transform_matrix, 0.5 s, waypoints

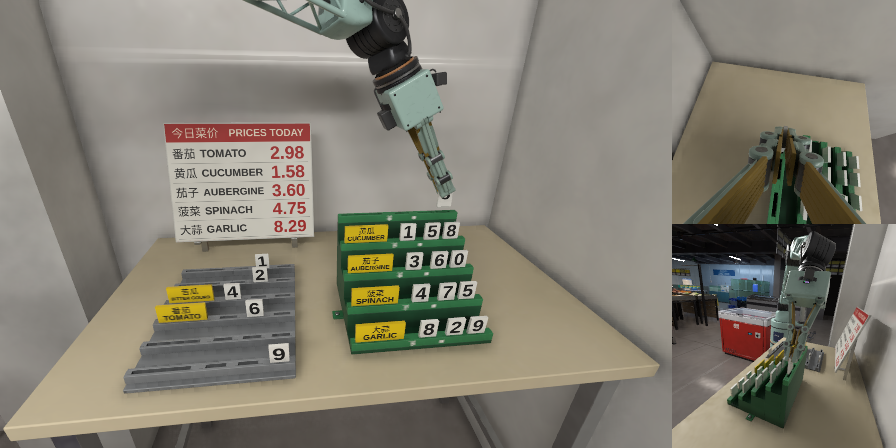R 1099 438 239, 50 0 -87, 0 -100 0, 5. Base. Camera 783 -219 456, 11 90 -41, 99 -12 1
matrix: 0.867 0.002 0.497 1.099 0.001 -1.000 0.002 0.438 0.497 -0.001 -0.867 0.239; gripper: 0.005
base: 0.000 0.000 0.000

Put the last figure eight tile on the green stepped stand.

matrix: 0.868 0.011 0.497 1.099 0.009 -1.000 0.006 0.438 0.497 -0.001 -0.868 0.228; gripper: 0.000
